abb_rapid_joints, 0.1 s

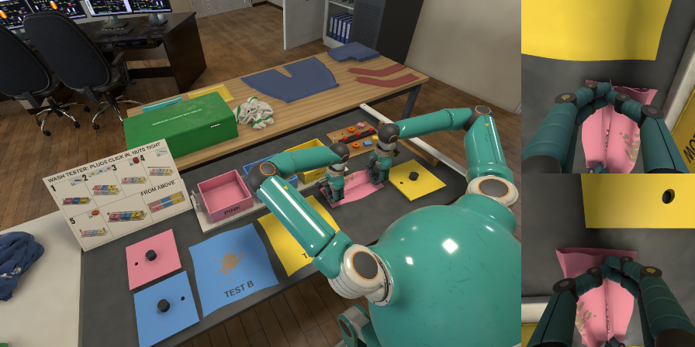R joints 115 76 -75 125 99 -86 -105, 427 -178 17, -1 0 -100, -100 0 1, 0, tips 0 -3 141, 12 4 144, -12 6 144. L joints 134 51 -92 113 -76 75 88, 431 32 18, 0 0 -100, 100 0 0, 0, tips 0 5 142, 12 -4 144, -12 -6 144. Torso joints 336. Base. Camera -79 500 850, 66 -24 -71, -42 -90 -9
T_ROB_R: MoveAbsJ [115.1,76.0,-75.3,125.1,98.9,-86.0,-104.8], vmax, fine, tool0;
T_ROB_R: g_MoveTo 0.0;
T_ROB_R: Set_thumb [0.0,-3.4,141.5];
T_ROB_R: Set_index [11.5,4.5,144.0];
T_ROB_R: Set_middle [-11.5,5.5,143.8];
T_ROB_L: MoveAbsJ [134.1,50.8,-92.5,113.1,-75.7,75.3,87.6], vmax, fine, tool0;
T_ROB_L: g_MoveTo 0.0;
T_ROB_L: Set_thumb [0.0,4.7,142.4];
T_ROB_L: Set_index [11.5,-3.7,143.9];
T_ROB_L: Set_middle [-11.5,-6.1,144.4];
Set_torso [336.4];
Set_base [0.0,0.0,0.0];

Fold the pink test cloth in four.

T_ROB_R: MoveAbsJ [114.9,76.2,-75.3,125.7,98.9,-85.9,-104.4], vmax, fine, tool0;
T_ROB_R: Set_thumb [0.0,7.6,135.0];
T_ROB_R: Set_index [11.5,-4.5,139.5];
T_ROB_R: Set_middle [-11.5,-4.0,139.3];
T_ROB_L: MoveAbsJ [134.1,50.7,-92.5,113.6,-75.8,75.3,88.1], vmax, fine, tool0;
T_ROB_L: Set_thumb [0.0,-7.8,134.9];
T_ROB_L: Set_index [11.5,4.8,139.3];
T_ROB_L: Set_middle [-11.5,4.9,139.4];
